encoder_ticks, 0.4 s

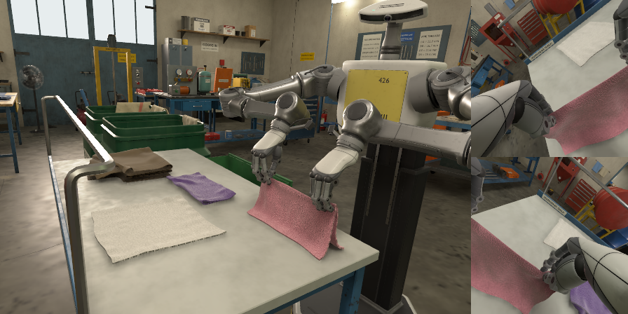R joints 64 44 -76 133 41 -96 101, 524 -62 924, -12 1 -99, 99 -3 -12, 0, tips 18 49 132, 29 61 136, 7 63 136, -11 54 132. L joints 54 57 -67 137 39 -89 86, 530 156 925, -11 1 -99, -99 3 11, 0, tips 19 -49 131, 19 -66 136, 6 -61 135, -11 -57 131. Torso joints 720. Base. Camera 1149 608 1236, -57 -78 -26, -81 58 4
2780,2550,1179,3566,2511,960,3200,0,18,49,132,29,61,136,7,63,136,-11,54,132,2657,2696,1287,3607,2495,1033,3031,0,19,-49,131,19,-66,136,6,-61,135,-11,-57,131,720,0,0,2048

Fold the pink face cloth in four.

2809,2562,1221,3568,2588,951,3186,0,21,77,117,21,39,126,6,49,129,-11,53,132,2703,2711,1314,3604,2586,1029,3022,0,22,-75,117,21,-42,126,6,-52,130,-11,-58,131,719,0,0,2048
